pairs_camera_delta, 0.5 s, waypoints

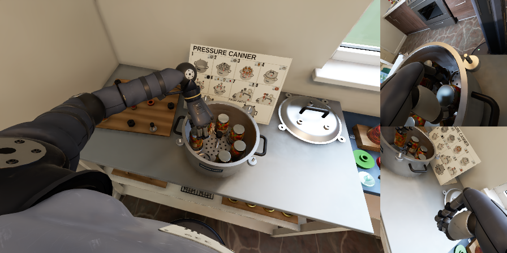R 487 123 447, -1 55 83, -42 -76 50, 0, tips 14 42 123, 23 49 125, 6 50 125, -10 42 60, -21 40 54. L 25 19 698, 0 55 84, -50 -73 47, 39, tips 15 -18 124, 23 -72 125, 6 -72 125, -11 -43 56, -22 -42 51. Base. Head 25 57. Camera 725, 0 -55 -84

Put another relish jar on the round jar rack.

R: position x=+0 y=+0 z=+0 grip=+1 thumb thumb_x=+0 thumb_y=+2 thumb_z=-1 index index_x=-1 index_y=-2 index_z=+0 middle middle_x=+1 middle_y=-2 middle_z=-1 ring ring_x=+0 ring_y=+0 ring_z=+0 little little_x=+0 little_y=+0 little_z=+0 | L: position x=+0 y=+10 z=+16 rotation rx=-0.3 ry=+0.3 rz=-0.1 grip=-14 thumb thumb_x=+2 thumb_y=-28 thumb_z=-7 index index_x=-2 index_y=+14 index_z=-4 middle middle_x=+0 middle_y=+12 middle_z=-4 ring ring_x=+0 ring_y=+1 ring_z=+0 little little_x=+0 little_y=+0 little_z=+0 | base forward=+0 left=+0 turn_left=+0.0
